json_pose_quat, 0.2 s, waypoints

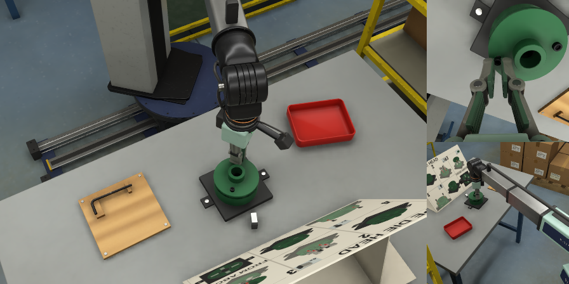R 383 -775 78, 0 0 -100, -23 -97 0, 8. Base. Camera 461 -1328 944, -13 55 -83, 97 24 1
{"arm": {"position": [0.383, -0.775, 0.078], "rotation": [0.000, -0.993, 0.117, -0.001], "gripper": 0.008}, "base": [0.000, 0.000, 0.000]}

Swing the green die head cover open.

{"arm": {"position": [0.383, -0.775, 0.082], "gripper": 0.000}}
